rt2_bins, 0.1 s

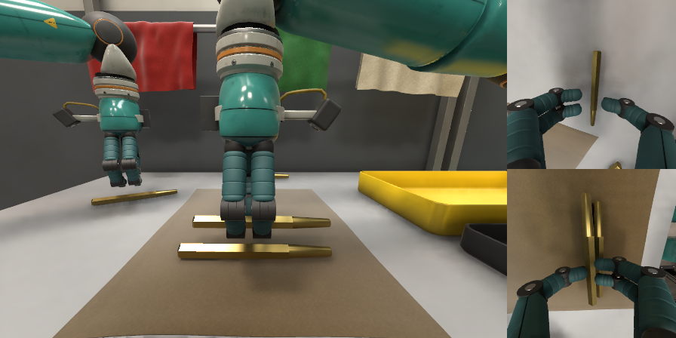R 373 5 31, -1 0 -100, -100 0 1, 8, tips 0 -14 130, 12 12 130, -12 11 131. L 515 227 35, 0 0 -100, 91 41 0, 25, tips 0 22 130, 12 -20 130, -12 -20 131. Base. Head 0 13. Camera 193 0 134, 98 0 -22, 0 -100 0

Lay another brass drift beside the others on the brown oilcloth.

0 128 128 128 128 128 128 255 128 128 128 128 128 128 128 128 128 128 128 128 128 128 128 205 128 128 128 128 128 128 128 128 128 128 128 128 128 128
